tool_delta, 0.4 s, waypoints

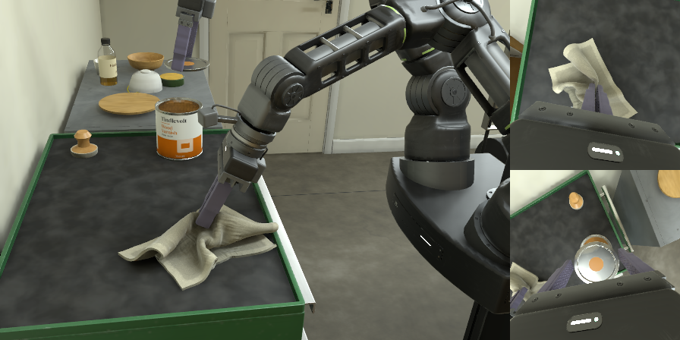R -144 303 1134, -20 98 1, 5 0 100, 102. L -63 474 759, -42 91 -3, -7 0 100, 5. Camera 1489, 2 45 89, 100 -5 0

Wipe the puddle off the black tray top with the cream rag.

R499500500500500500491 L545568455500500500495
